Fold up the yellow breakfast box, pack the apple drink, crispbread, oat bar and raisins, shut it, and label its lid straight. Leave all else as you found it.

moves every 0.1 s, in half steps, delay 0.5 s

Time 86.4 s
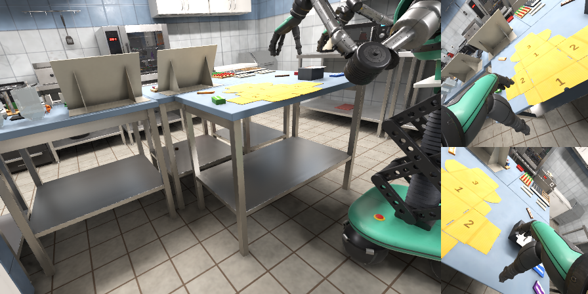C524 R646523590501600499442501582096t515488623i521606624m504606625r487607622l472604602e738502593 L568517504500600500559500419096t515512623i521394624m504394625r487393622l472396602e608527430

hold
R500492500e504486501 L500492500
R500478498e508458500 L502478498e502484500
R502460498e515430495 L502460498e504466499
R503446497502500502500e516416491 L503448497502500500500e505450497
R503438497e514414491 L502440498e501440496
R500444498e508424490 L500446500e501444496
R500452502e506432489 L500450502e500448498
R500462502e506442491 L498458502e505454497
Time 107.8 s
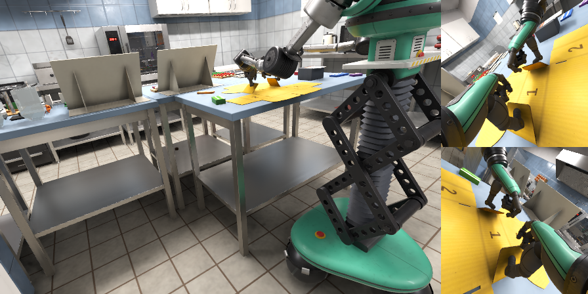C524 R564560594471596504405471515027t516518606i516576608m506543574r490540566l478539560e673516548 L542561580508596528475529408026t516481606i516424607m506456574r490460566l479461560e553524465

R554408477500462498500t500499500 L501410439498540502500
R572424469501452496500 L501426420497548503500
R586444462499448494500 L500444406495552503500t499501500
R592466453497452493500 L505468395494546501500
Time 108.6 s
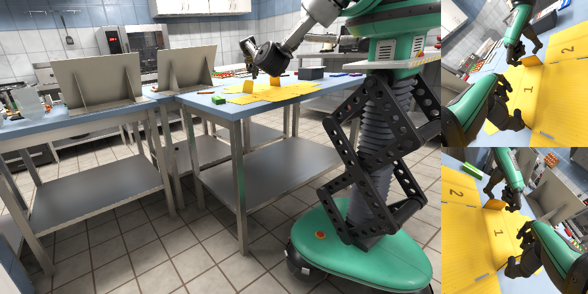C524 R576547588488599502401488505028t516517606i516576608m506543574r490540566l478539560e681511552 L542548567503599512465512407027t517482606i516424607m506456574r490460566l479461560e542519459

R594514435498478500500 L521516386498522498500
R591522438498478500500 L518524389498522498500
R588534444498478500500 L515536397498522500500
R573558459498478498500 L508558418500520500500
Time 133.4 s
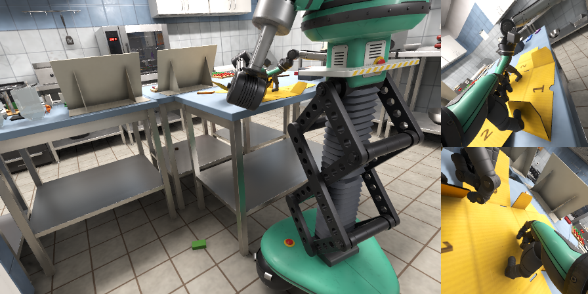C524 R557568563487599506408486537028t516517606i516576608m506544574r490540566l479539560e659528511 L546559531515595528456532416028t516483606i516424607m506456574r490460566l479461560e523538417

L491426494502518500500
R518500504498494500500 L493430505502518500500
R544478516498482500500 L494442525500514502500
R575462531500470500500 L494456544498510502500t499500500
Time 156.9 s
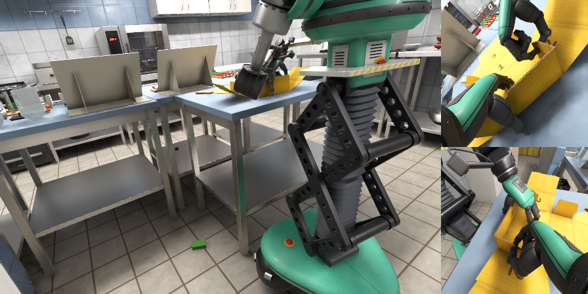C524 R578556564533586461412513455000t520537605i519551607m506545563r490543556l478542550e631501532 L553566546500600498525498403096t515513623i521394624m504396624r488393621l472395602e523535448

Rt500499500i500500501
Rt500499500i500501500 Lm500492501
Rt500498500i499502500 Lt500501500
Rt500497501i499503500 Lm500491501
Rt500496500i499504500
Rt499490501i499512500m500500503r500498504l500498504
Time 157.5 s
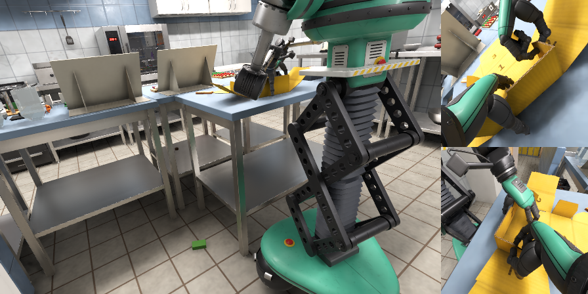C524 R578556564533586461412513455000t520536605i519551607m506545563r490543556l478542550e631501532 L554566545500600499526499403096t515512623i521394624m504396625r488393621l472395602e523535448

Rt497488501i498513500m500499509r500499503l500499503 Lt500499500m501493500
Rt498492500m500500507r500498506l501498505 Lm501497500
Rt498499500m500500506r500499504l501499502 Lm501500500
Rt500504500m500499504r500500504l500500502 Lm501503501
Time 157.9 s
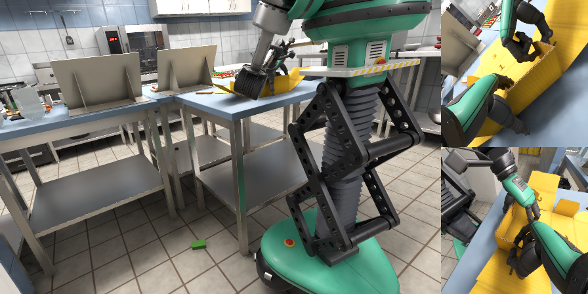C524 R579557564534586461412514455002t520533606i519554608m506545562r490543556l478542550e631502532 L554566545500600499526499403096t515513623i521394624m504395626r488393621l472395602e523535448

Rr500500502l500500502 Lm501505501
Rm500500502r500500502 Lm501507502
R497500503t500501500r500500502 Lt499499500m501509502
R497470505502500500500r500500502l500500502 L498516500m501510503
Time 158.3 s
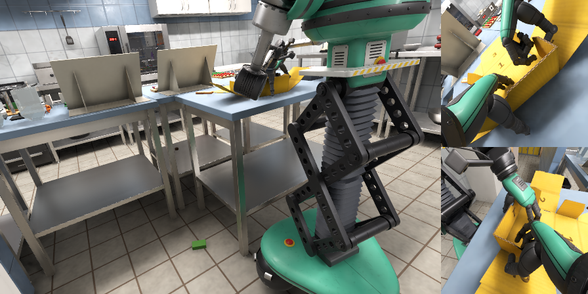C524 R579557564534585461412514455019t517522606i517567608m506544570r490541561l478540555e631502532 L553566546500600499526499403096t515512623i521394624m504386625r488393621l472395602e523535448

R496430509503500503500r500499501e530486515 Lt500498500m501511503
R489424530519500508500r500499501l501500501e531476519 Lt500497500m501512503
R479452557535498516500l501500501 Lt500497501m500513503
R469480575549498521500 Lm500514503
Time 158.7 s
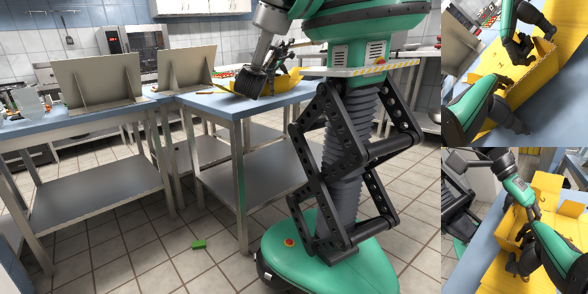C524 R579557564534585461412514455015t517526606i517568608m506543574r490541564l478540557e631502532 L553566546500600499526499403096t515512623i521394624m504386624r488393621l472395602e523535448

R466494581552498524500 Lm501515503
R466498581552498524500 Lt500499500m501516503
R468498581552498524500 Lm501517503
R468498581554498524500 Lm500518503
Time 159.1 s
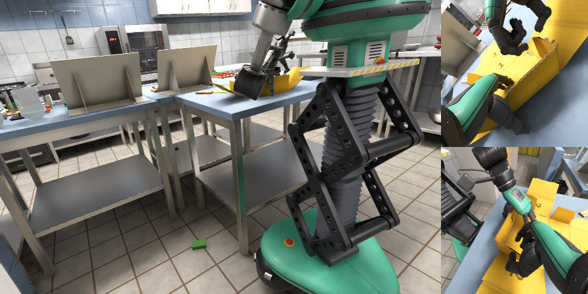C524 R577546568531590468411515456015t517526606i517568608m506544574r490540566l478540559e636498535 L553566546500600499526499403096t515509623i521394624m504387624r488393621l472395602e523535448

R468500581554498524500 Lm500519503
R472518574549498521500 Lt501499500m500520503
R476542560541498517500 Lt501500500
R485544540528498512500 Lm501518503
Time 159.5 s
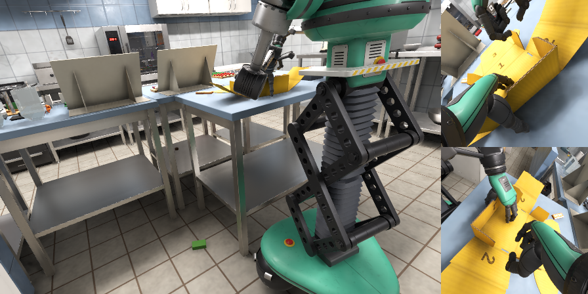C524 R570545585516599502410515460015t517526606i517568608m506544574r490540566l479540560e638497535 L553566546500600499526499403096t515508623i521394624m504388624r488393621l472395602e523535448

R492526519 Lm501517503
hold
hold
hold
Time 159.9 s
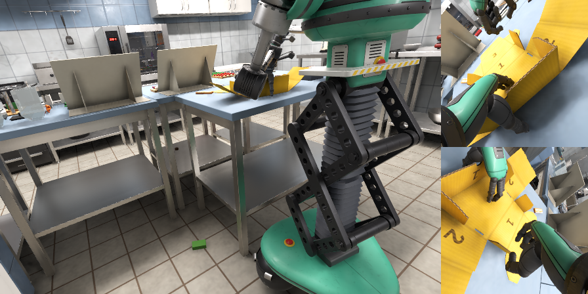C524 R564546601502594535408515464015t517526606i517568608m506544574r490540566l479540560e639500534 L553566547500600499525499403096t516507623i521394624m504392624r488393621l472395602e523535448

Lt499500500m500517503
hold
R500504500
Lm500516503
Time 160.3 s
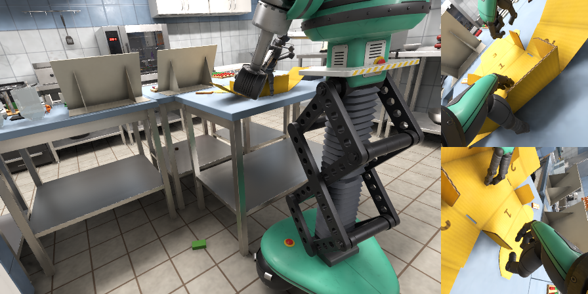C524 R562550605497590543408514464015t517526606i517568608m506544574r490540566l479540560e639502533 L553566547500600499525499403096t516508623i521394624m504394625r488393621l472395602e523535448

hold
Lt500499500
Lt500500501
Lt499500500
Lt500499500
hold
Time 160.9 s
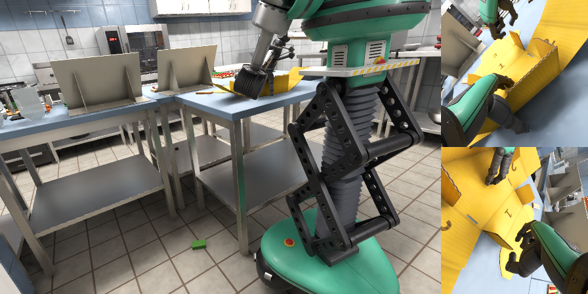C524 R562550605497590543408514464015t517526606i517568608m506544574r490540566l479540560e640502533 L553566547500600500525500403096t515509623i521394624m504394626r488393621l472395602e523535448

hold
hold
Lm501516502
hold
hold
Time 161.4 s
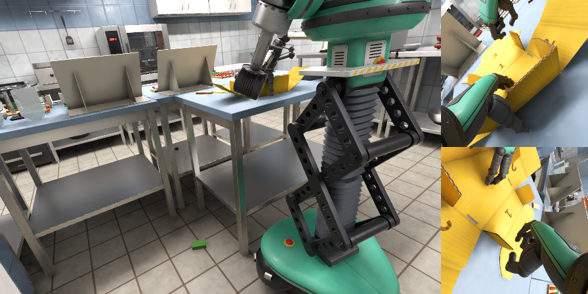C524 R562550605497590543408514464015t517526606i517568608m506544574r490540566l479540560e640502533 L553566547500600500525500403096t515508623i521394624m504394626r488393621l472395602e523535448

hold
Lm500515502
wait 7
Lm501515501
Lt501500500
hold
Lm500515502
hold
hold
Lt499500500
hold
hold
R495520511500502500500 Lm500514503
R491538521
R490546518
R492538508 Lm501515503
R496524501
hold
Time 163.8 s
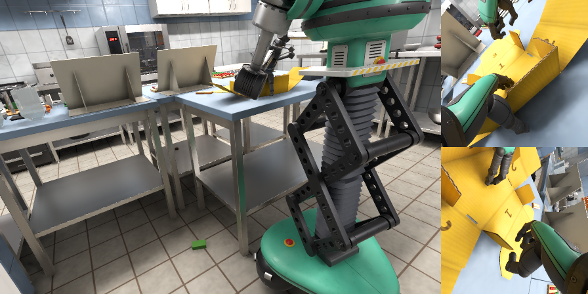C524 R562551605497590543408514465015t517526606i517568608m506544574r490540566l479540560e639502533 L553566547500600499525499403096t516508623i521394624m504394625r488393621l472395602e523535448

hold
hold
hold
hold
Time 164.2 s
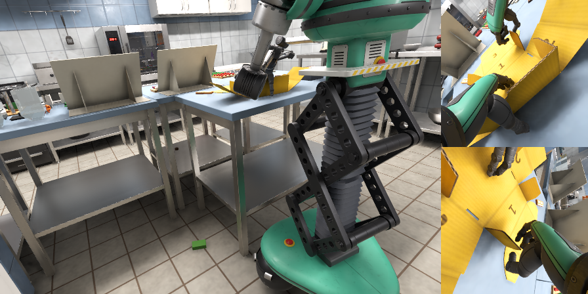C524 R561559607498590543407515465015t517526606i517568608m506544574r490540566l479540560e633501532 L553566547500600499525499403096t516508623i521394624m504394625r488393621l472395602e523535448

hold
Rt500503500i500497500
Rt500505500i500495500
hold
Ri501495500
Ri501495500 Lm500514502
Rt500502500i501495500
Rt500503500i500495500
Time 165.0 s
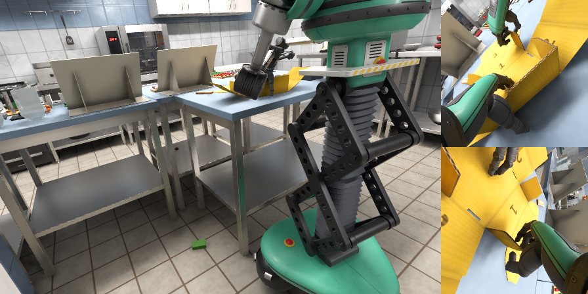C524 R561559607498590543407514465011t517528606i517565608m506544574r490540566l479540560e633501532 L553566547500600499525500403096t516508623i521394624m504394625r488393621l472395602e523535448

Rt500503500i500495500 Lt499499500
Rt500503500i500495500
Rt500503500i501495500
Rt500503500
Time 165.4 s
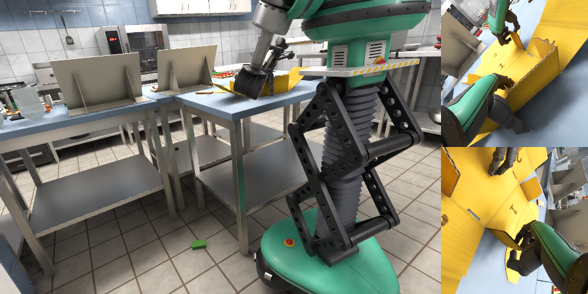C524 R561559607498590543407514465005t517532606i519559608m506544574r490540566l479540560e633501532 L553566547500600499525500403096t516508623i521394624m504394625r488393621l472395602e523535448

Rt500504500i500499500
Rt500502498i500497498
Rt501506496i501492495m500500497r500500497l500500498
Rt502510493i503488492
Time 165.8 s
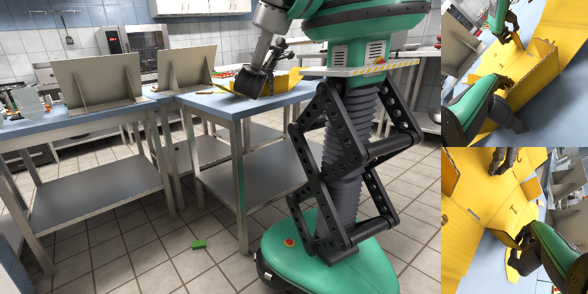C524 R561559607498590543407514465000t517535607i519554608m506544574r490540566l479540560e633501532 L553566547500600499525500403096t515508623i521394624m504394625r488393621l472395602e523535448

Rm500500497r500500497l501500497 Lt501500500
R500498500504502501500t502511494i503488492m500500497r500500497
R499490494517502506500t501511494m500500497r500500497l501501498
R501482484532500513500m500500497r500500497l500500498
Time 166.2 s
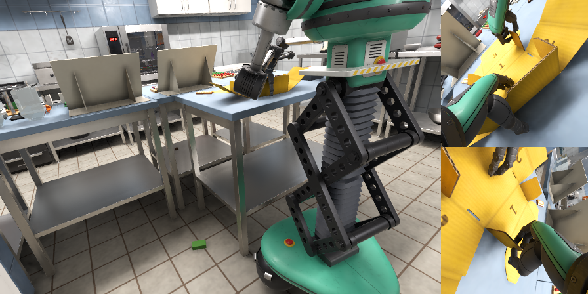C524 R561559607498590543407514465000t517536606i519553608m506544573r490540565l479540559e633501532 L553566547500600499525499403096t515508623i521394624m504394625r488393621l472395602e523535448

R506476475545500520500m500500497r500500497l500500498
R511474468550500523500
R514476462552500524500m500500497r500501497l500501498
R515478458550500523500
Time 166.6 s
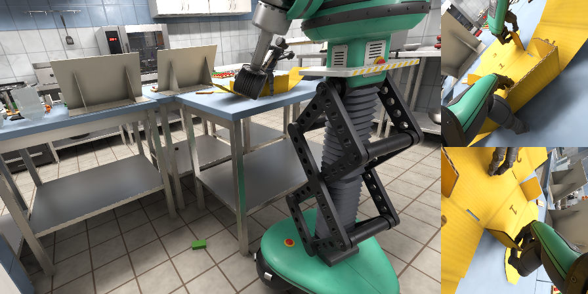C524 R560558607497588547407514466000t518537606i519552608m507544569r490540561l479540556e637504532 L553566547500600499525500403096t516508623i521394624m504394625r488393621l472395602e523535448

R516480456535498516500t501512493i502490493m500500497l500501498 Lm500511502
R516484456519498508500 Lt499500500m500509502
R515490458509500504500m500500498r499501499l500501499
R515496458505500503500 Lm499505502
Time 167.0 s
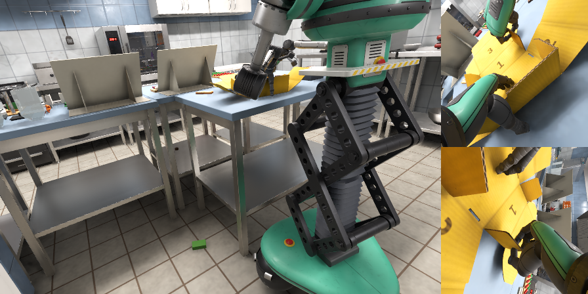C524 R562553602485567573405511471000t518536606i519551608m507545566r490540558l479540553e657515525 L553566547500600499525499403096t516508623i521394624m504396625r488393621l472395602e523535448

R518504457504500501500t501513493i502489493r500502499 Lm499503502
R520512457504500501500 L497520495m498501502
R520522457504500501500 L497520497m498500502
R519530459504500501500 L496520499m498499502
